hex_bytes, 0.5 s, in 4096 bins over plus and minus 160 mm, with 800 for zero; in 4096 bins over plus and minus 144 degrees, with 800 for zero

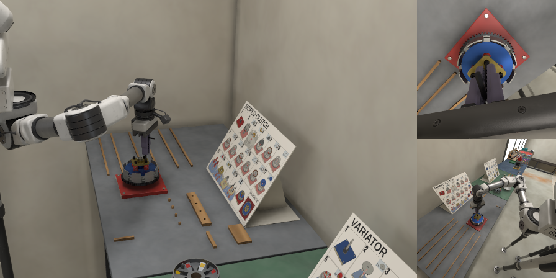R -195 758 1627, 1 100 0, -28 0 -96, 4. Base. Camera 903, 1 40 92, 100 -3 0

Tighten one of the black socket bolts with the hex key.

7FB8148037FE7FDB30FFF800800800
